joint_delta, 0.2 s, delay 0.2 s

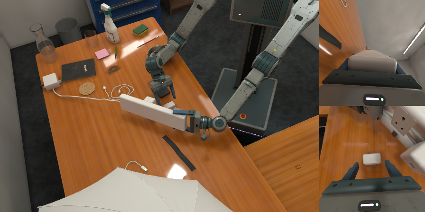R joints 20 27 95 51 -91 -42, 626 -337 66, 35 42 -84, 77 -64 0, 80. L joints 58 -21 10 93 -59 -35, 760 -235 112, 22 -98 1, -17 -3 99, 94. Torso joints 704. Camera 1492 96 1282, -53 -30 -79, -38 92 -9

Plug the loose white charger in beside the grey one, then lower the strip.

R485472461495560462500 L492501510511491499489
